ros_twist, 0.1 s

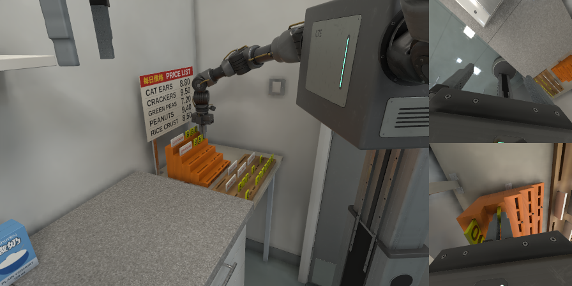R 438 -684 956, 0 0 -100, -88 48 0, 5. L 563 220 1422, 0 0 -100, 0 -100 0, 110. Base. Camera 405 584 1435, -2 -92 -38, -100 3 -2

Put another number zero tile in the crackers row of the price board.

right_twist: {linear: {x: 0.000, y: 0.000, z: 0.000}, angular: {x: 0.00, y: 0.00, z: 0.00}}
right_gripper: {position: 0.024}
left_twist: {linear: {x: 0.000, y: 0.000, z: 0.000}, angular: {x: 0.00, y: 0.00, z: 0.00}}
left_gripper: {position: 0.110}
cmd_vel: {linear: {x: 0.000, y: 0.000}, angular: {z: 0.00}}
